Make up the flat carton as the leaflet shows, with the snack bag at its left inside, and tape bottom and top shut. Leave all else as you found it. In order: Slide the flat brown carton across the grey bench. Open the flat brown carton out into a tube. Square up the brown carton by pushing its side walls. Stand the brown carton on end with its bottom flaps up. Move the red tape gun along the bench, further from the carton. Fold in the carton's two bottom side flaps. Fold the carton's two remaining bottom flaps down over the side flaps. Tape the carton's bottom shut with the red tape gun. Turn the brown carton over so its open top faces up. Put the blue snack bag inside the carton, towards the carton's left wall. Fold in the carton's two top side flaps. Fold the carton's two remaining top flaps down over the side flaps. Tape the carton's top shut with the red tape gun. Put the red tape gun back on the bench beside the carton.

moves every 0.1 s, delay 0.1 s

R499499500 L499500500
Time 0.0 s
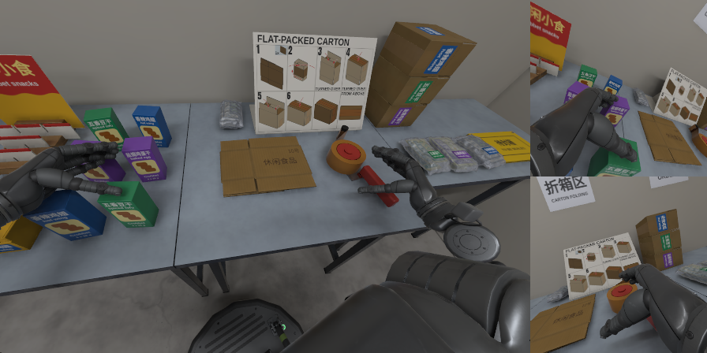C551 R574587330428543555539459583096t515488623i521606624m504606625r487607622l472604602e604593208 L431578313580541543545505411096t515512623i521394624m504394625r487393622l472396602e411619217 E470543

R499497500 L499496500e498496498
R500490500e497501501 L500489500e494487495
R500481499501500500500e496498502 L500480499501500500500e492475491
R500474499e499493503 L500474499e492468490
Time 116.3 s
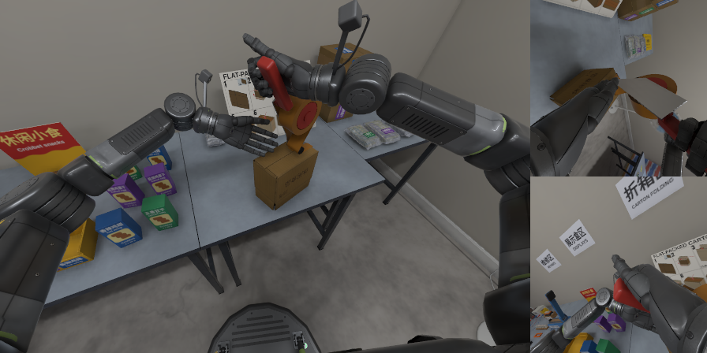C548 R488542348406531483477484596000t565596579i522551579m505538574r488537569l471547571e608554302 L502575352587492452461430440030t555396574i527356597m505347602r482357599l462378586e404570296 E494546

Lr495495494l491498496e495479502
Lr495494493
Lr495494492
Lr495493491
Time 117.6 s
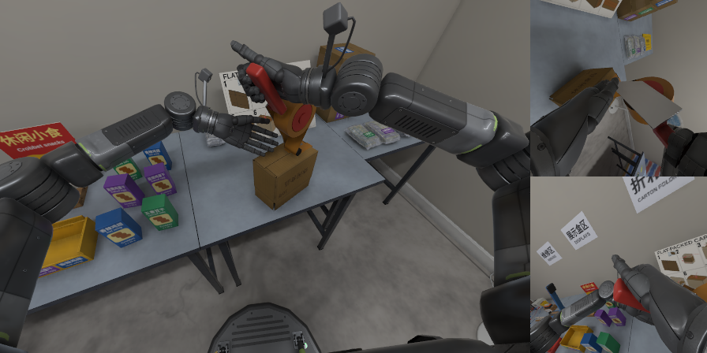C548 R482545342409537480473484595000t565596580i522551579m505538574r488537569l471547571e604554305 L502574352587493452461430440030t555396574i527356597m505347602r482355598l461377585e403564296 E494546

R481509485500500499500
R481509485501500499500l500500499 Lr496493489
R480509485501500499500
R480509485501500500500 Lr497494490
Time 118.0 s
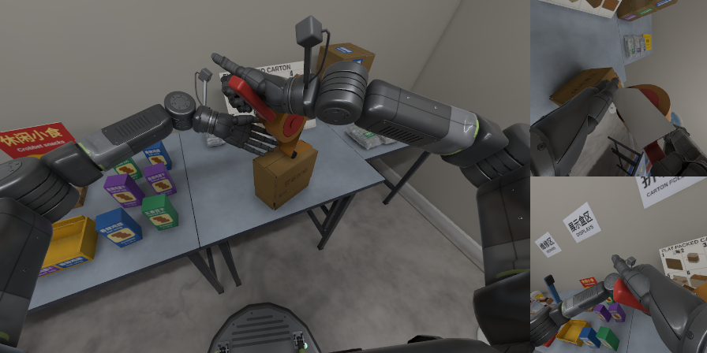C548 R475549336412543482472482594000t565596580i522551579m505538574r488537569l471547571e599555308 L502574352587493452461430440030t555396574i527356597m505347602r482355598l460377585e403564297 E494546

R481509485501500500500e485510508 Lr497493489
R481509485501500500500e484509508 Lr497494490
R480508485500500499500e483510509 Lr497493488
R480509485500500500500e481511509 Lr497494489
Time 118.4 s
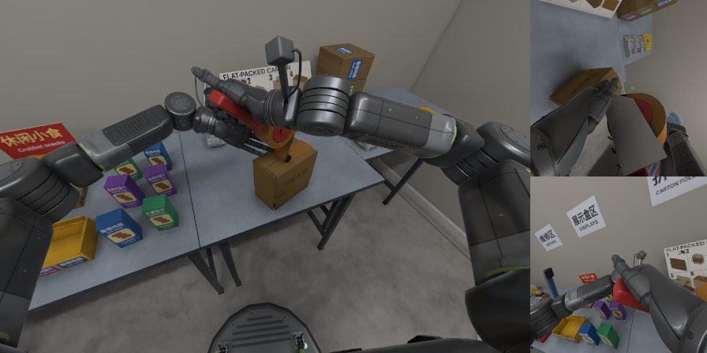C548 R468552331414548484471479593000t565596580i522551579m505538574r488537569l471547571e592557312 L502575352587493452461430440030t555396574i527356597m505347602r482355597l460377585e403565297 E494546

R480509484501500500500e481511509 Lr497493488
R481509484501500500500e480510508 Lr496494489
R481509484500500499500e479510508 Lr496493487
R481509485501500499500e479510507 Lr496493487
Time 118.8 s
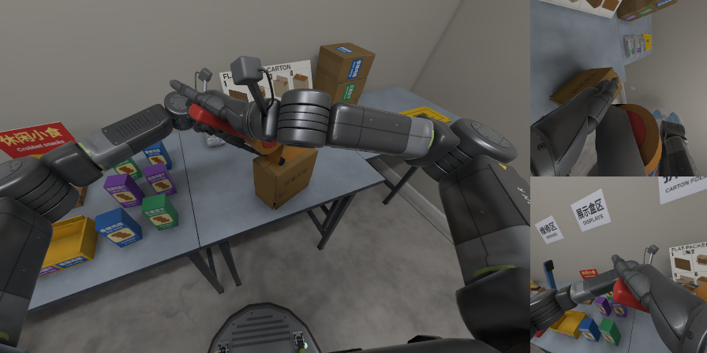C548 R461555324417553486470477592000t565596580i522551579m505538574r488537569l471547570e584557316 L502574352587493452461430440030t555396574i527356597m505347602r482355597l460377585e403564296 E494546

R481510485501500499500e478509507 Lr496493486
R481510485501500499500e477508506 Lr496493487
R482511485501500499500e478508506 Lr496493486
R482511486502500499500e478506505 Lr496495489l490498495
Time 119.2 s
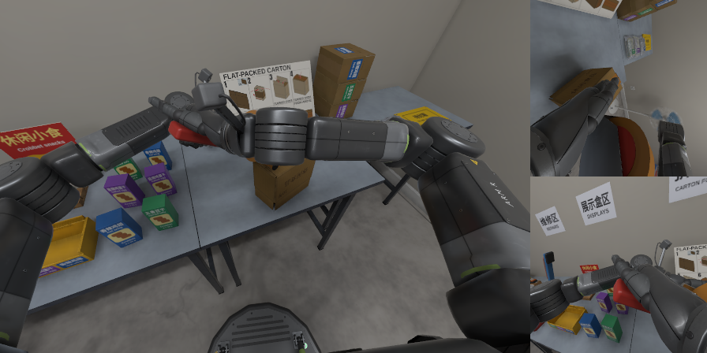C548 R454560319420559489468474591000t565596580i522551579m505538574r488537569l471547570e575558318 L502575352587493452461430440030t555396574i527356597m505347602r483353593l460377584e403565297 E494546

R484511487502500498500e478506504 Lr495495491
R490506491e487506502 Lr495495493
R496502496499500502500e497507501 Lr495495495l491498495
Re501505500 Lr495496496
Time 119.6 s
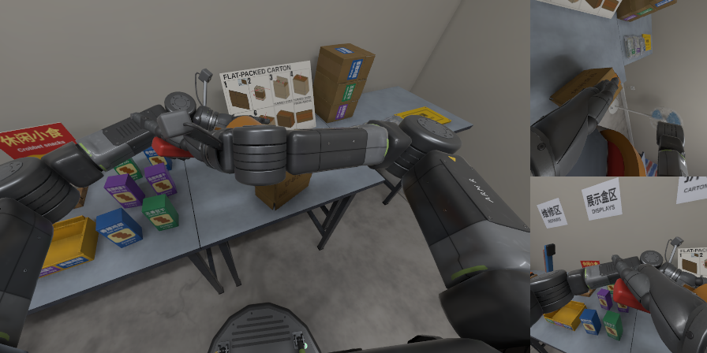C548 R450563315422562491467472590000t565596580i522551579m505538574r488537569l471547570e569558320 L503574352587493452461430440030t555396574i527356597m505347602r483353591l460377585e404565296 E494546

hold
Lr494496496l491498496
R499498499499500501500
R496495496501500499500 Lr494496496l492497495
R493498494503500498500m500501495 Lr493497496l492497494
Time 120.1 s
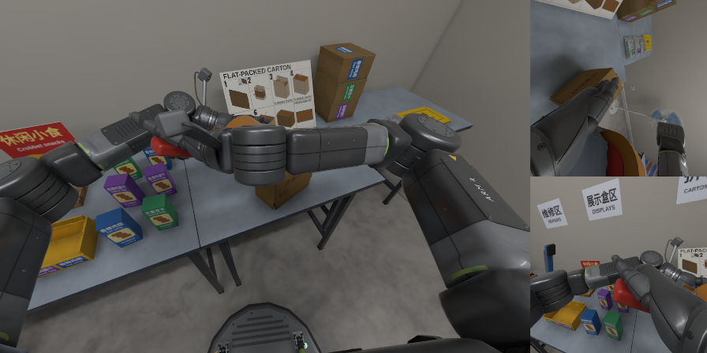C548 R449562314423563491467472590000t565596579i522551578m505537574r488537569l471547571e568557320 L502574352588493452462430440030t555396574i527356597m505347602r483354594l459378586e403564296 E494546

R491503493504500496500i500499497 Lr493497496
R491510492504500495500 Lr493497496l493495492
R491512491505500494500m500501495 Lr493497497l493496492
R491513491506500493500l500500499e484495502
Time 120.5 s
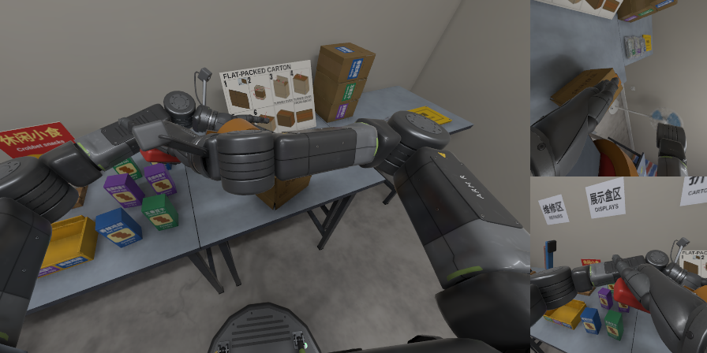C549 R446565312425566494466470589000t564596579i522551578m505537574r488537569l471547571e562557320 L502574352588493453462430440030t555396574i527356597m505347602r483354595l459378587e403564296 E494546

R492514491506500492500e484494502 Lr492498497l494495492
R493514493506500493500e485497501 Lr492499498
R495516494505500494500e487500500
R496516496504500494500e489501500 Ll495495491
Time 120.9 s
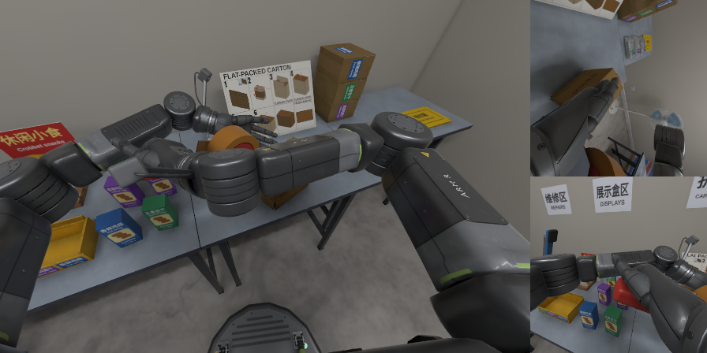C548 R442572309430571498464466587000t564596579i522551578m505537574r488537569l471547571e556558321 L502574352588493453462430440030t555396574i527356597m505347602r483354596l459378587e403564296 E494546

R497517496504500494500e490501500 Lr491499498
R498514497504500495500e492501500 Lr491500499
R500512498503500496500e495500500 Ll496494491
R503506501502501496500e499498501 Ll496494490
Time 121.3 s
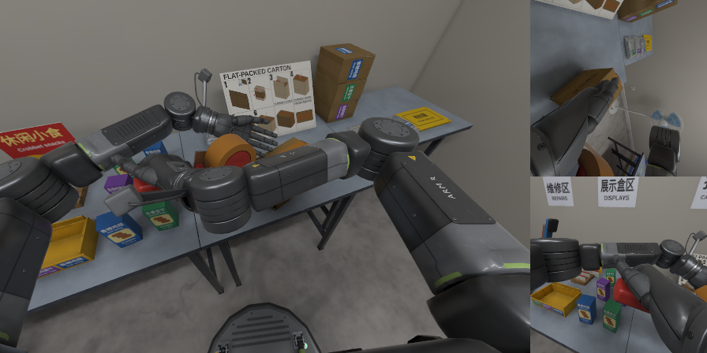C548 R441579308433574501462465586000t564597579i522551578m505537574r488537569l471547571e553560320 L502575352588493453462430440030t555396574i527356597m505347602r483354596l459379587e403564296 E494546

R506500503e505495502 Lr491500499l496494490
R506495503502500498500e507493502 Lr490500499l496494490
R504496502e504494501 Ll496494489
Re500495501
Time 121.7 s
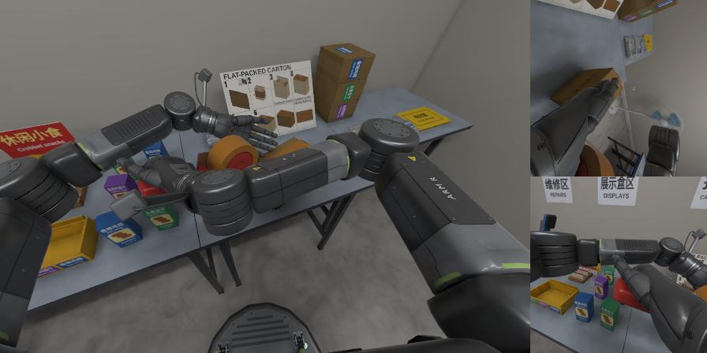C548 R442580309434575502462465585000t564597579i522551578m505537574r488537569l471547571e555560320 L502575352588493453462430440030t555396574i527356597m505347602r483355597l460378587e403564296 E494546

Ll497494489
Ll497494489
Ll497494488
L500508499498501501500
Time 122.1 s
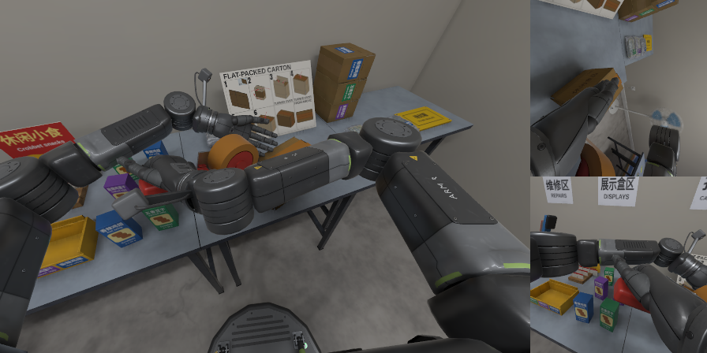C548 R442580309434575502462465585000t564597579i522551578m505537574r488537569l471547571e555560321 L502575352588493453462429440030t555396574i527356597m505347602r483355598l460378587e403564296 E494546

R502498499 Lr490499498
R503498499 Ll497492486
Re501496501 Ll496494492
Re501496500 Lr490498496
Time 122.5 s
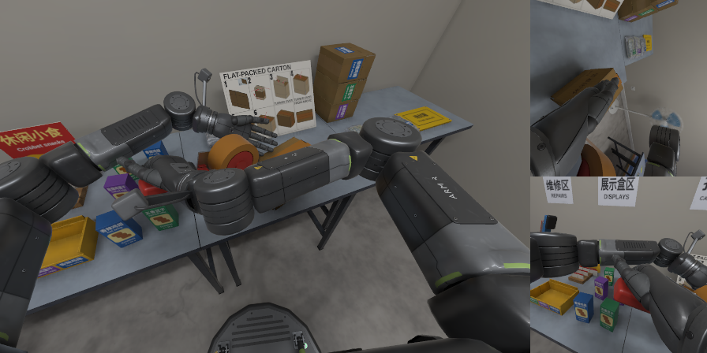C548 R443580309434575502462464585000t564597579i522551578m505537574r488537569l471547571e555560321 L502574352588493453462430440030t555396574i527356597m505347602r482355598l461377581e403564296 E494546

Re499495501 Ll495495495
hold
R502498500 Lr492498496
R503498501 Ll495496494
R505498503 Lr493497495
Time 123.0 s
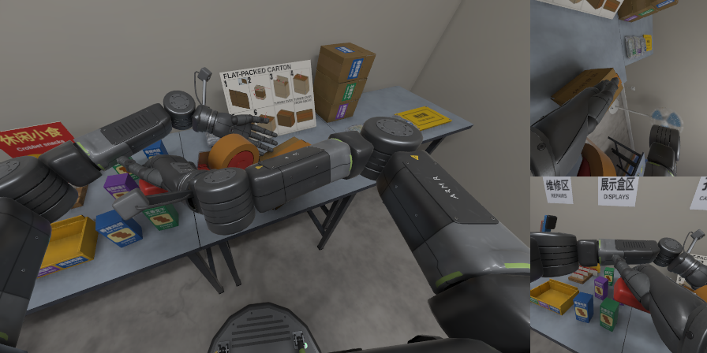C548 R443579309434575502462465585000t564597579i522551578m505537574r488537569l471547571e556559321 L502574352588493453462430440030t555396574i527356597m505347602r481357600l461377583e403564296 E494546

Re503496500 Lr493497494l494496494
Re501496500 Lr494496493
Re500495501 Lr494496493l494496494
Lr494496492
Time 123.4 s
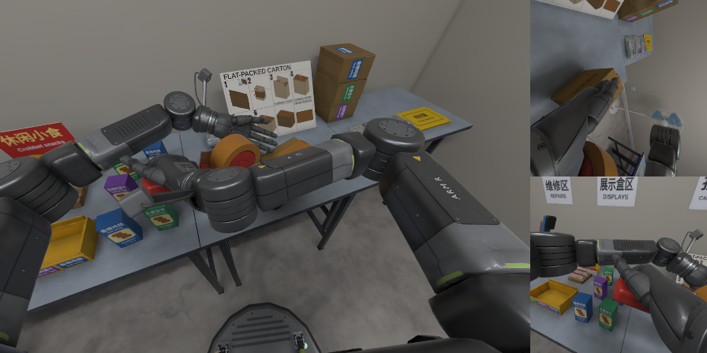C548 R444580310434575502462465585000t564597579i522551578m505537574r488537569l471547571e557560321 L502575352588493453462430440030t555396574i527356597m505347602r481357600l461377584e403564296 E494546

Lr495496492l493496495
R503498501 Lr495495491
R504499502 Lr496494490l493496493
R505500502e504496501 Lr496494489l493496493
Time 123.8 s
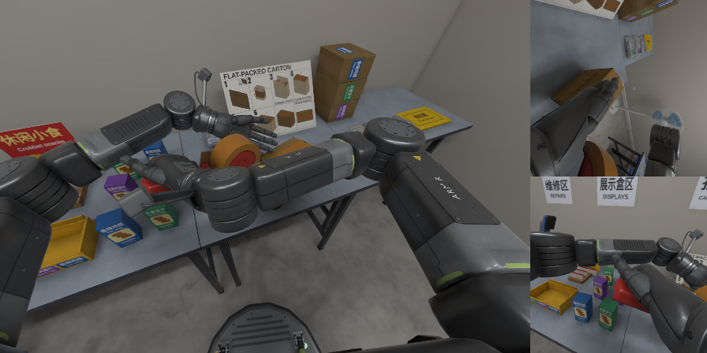C548 R444580310434575502462465586000t564597579i522551578m505537574r488537569l471546571e557560321 L502574352588493452462430440030t555396574i527356597m505347602r480357600l461377585e404564296 E494546

Rl500500498e502496501 Lr496493488
Re502495500 Lr496493487
Re501495500 Lr496492486l492497494
Rl500500498e501494500 Lr496494490l492497493
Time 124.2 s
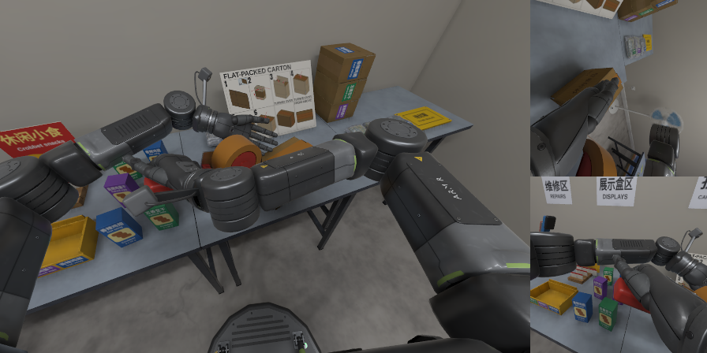C548 R444580310434575501462465586000t564597579i522551578m505537574r488536569l471546571e558560321 L502574352588493452462430440030t555396574i527356597m505347602r481355595l461376584e404564297 E494546

Re501494500 Lr497494492
Re500494501
R503499502 Lr497494494l492497493
R503500502 Lr497494494l491498494
Lr497495495l492497493
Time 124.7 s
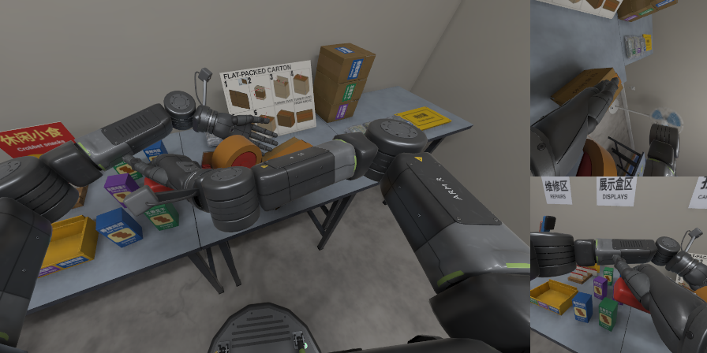C548 R444580310433575501462465586000t564597579i522551578m505537574r488536569l471546570e558561321 L502574352588493452462430440030t555396574i527356597m505347602r482354594l461376585e404564297 E494546

R503501503r500501496l500500498 Ll491498494
R504501503 Lr496496495l492497492
R504505502 Ll491497493
R503508502 Lr496496495l491497492
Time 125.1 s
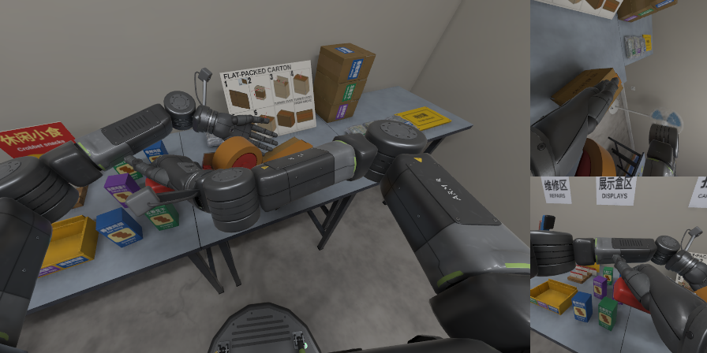C548 R445581310433575501462465586000t564597579i522551578m505537574r488536569l471546570e558562320 L502574352588493452462430440030t555396574i527356597m505347602r483354595l461377585e404564296 E494546

R503510502l500500498 Ll491497492
R503511502 Lr496496496l491497491
R503512502m500501495 Ll491497491
R503512502 Lr495496494l492496489
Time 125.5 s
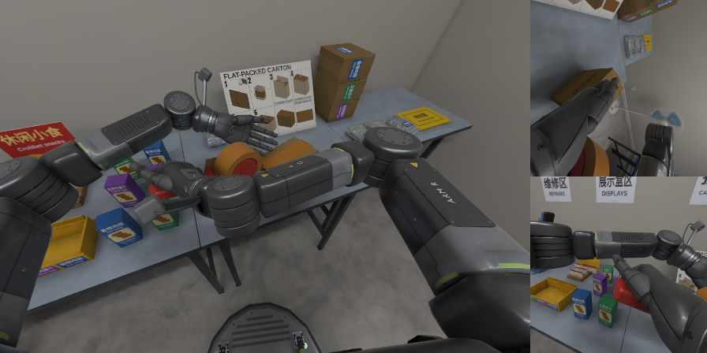C548 R445586310434575501463465586000t564597579i522551578m505537573r488536569l471545570e558565320 L502574352588493452462430440030t555396574i527356597m505347602r483354596l460377585e404564296 E494546

R503511503 Lr495497496
R503511503 Ll492495488
Ll492496491
Lr495498497l492496493
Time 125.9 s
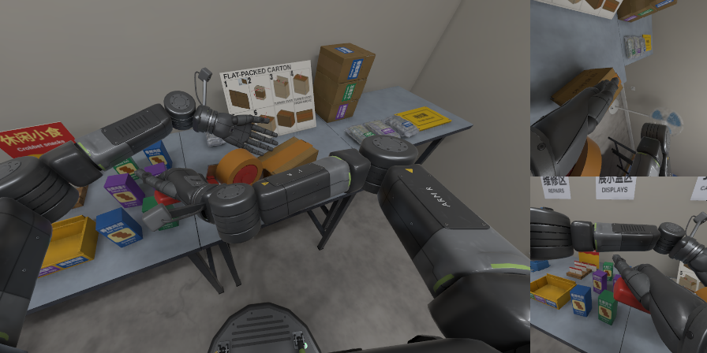C548 R444590310433575501463465586000t564597579i522551578m505537573r488536569l471545570e559569319 L503574352588493452462430440030t555396574i527356597m505347602r483354596l460377581e404564297 E494546

hold
Lr495499498l492496494
Ll492496495
R504494502500499498500 Lr495498497
R507487504498499501500
R508477504495499505500e514495500 Lr495498496l492496494
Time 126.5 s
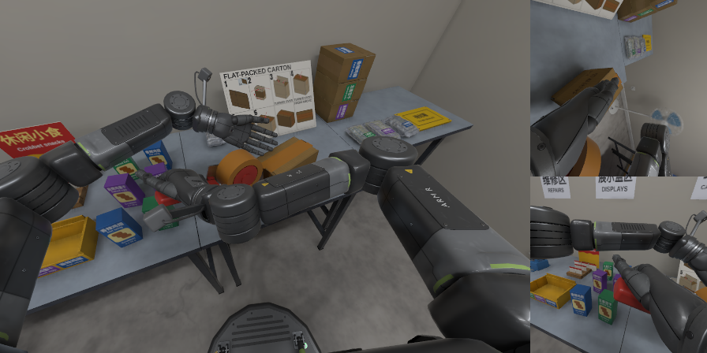C548 R445589310433574500463466586000t564597579i522551578m505537573r488536569l471545570e561569319 L502574352588493452462430440030t555396574i527356597m505347602r483354597l460377583e404564296 E494546

R506471503493499507500e515494501 Lr495499497
R504466501492499508500r500501496l500500498e511491501 Lr494498496
R502463500492499509500m500501495e507491501 Lr495498497l492495492
R502459498492500509500e505490502 Lr495498497l492496492
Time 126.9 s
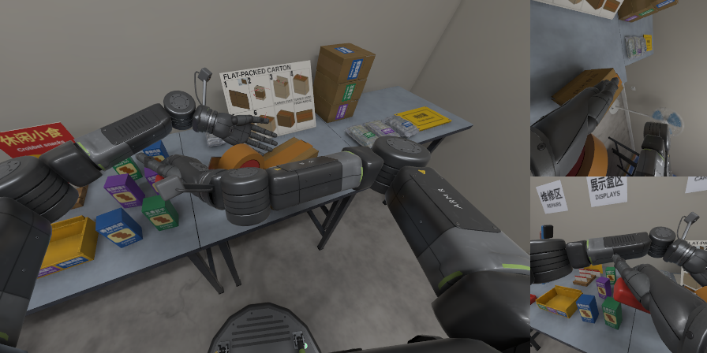C548 R446578311424564491466472590000t564597579i522551578m505537573r488536569l471545570e565568319 L502575352588493452462429440030t555396574i527356597m505347602r482355596l460377585e403564296 E494546

R504457496493500509500r500501496e505488502 Ll492496493
R506452495493500508500e505483503 Ll492497494
R509450494493500507500e506478503 Lr495498498l492495492
R511448492494500507500e506476503 Ll492496493
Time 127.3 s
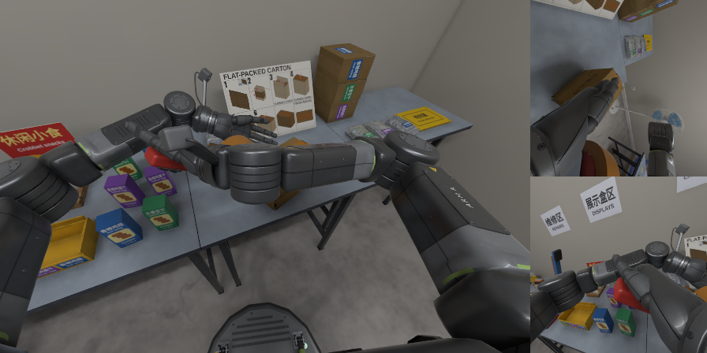C548 R447560310415551484470478593000t564597579i522551578m505537573r488536569l471545570e567563319 L502575352588493452462430440030t555396574i527356597m505347602r482355597l460378585e403564296 E494546

R511447491494500507500e507475503
R508461493496500504500e503480502 Ll493496493
R505480497e501488501
R502495499e502494501
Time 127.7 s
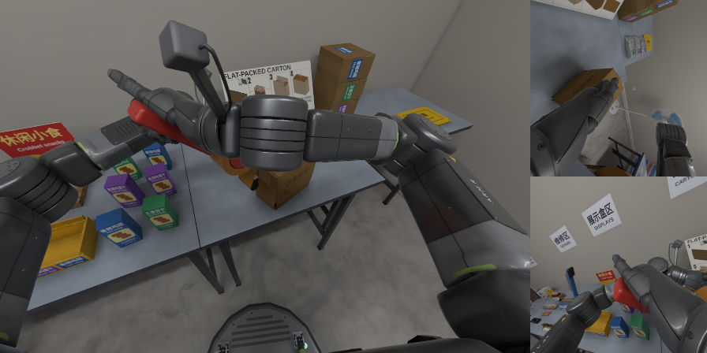C548 R450542307411541480472483594000t565597579i522551578m505537573r488536569l471545570e568557320 L502575352588493453462430440030t555396574i527356597m505347602r482355597l460377585e403564296 E494546

R501499500501500499500e503497501 Ll493495493
Re502498501
Re500496500 Lr496498496l493496494
Re500495500 Ll493496493
